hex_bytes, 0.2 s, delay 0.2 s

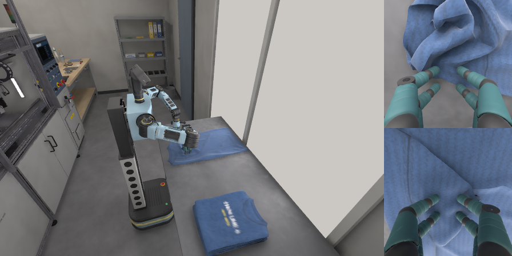R -38 970 1105, 0 100 0, -27 0 96, 31, tips 19 -23 131, 19 24 130, -19 23 131, -19 -23 131. L -140 973 1371, 0 100 0, -2 0 -100, 30, tips 19 23 131, 19 -23 131, -19 -23 131, -19 24 131. Base. Camera 1810, 0 56 83, 100 -1 0

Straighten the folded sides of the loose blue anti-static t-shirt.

800800800800800800BB07F38027FF80080080080080080080080080081576680081480083BBA680080080080080080080080080080080B80F800800800
